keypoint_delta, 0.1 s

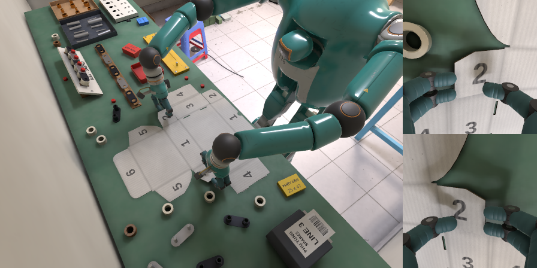R -150 731 620, 11 98 -18, -55 21 81, 31, tips 0 -24 130, 12 24 131, -12 24 132. L 31 732 352, -12 98 17, -54 -21 81, 31, tips 0 24 129, 12 -24 131, -12 -24 132. Base. Camera 751, 0 82 57, 100 1 0

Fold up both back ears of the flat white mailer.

R506483491498501504502499496t500500500i500497499m500498499 L494482508503501499497499506i500502499m500503499 B500500500
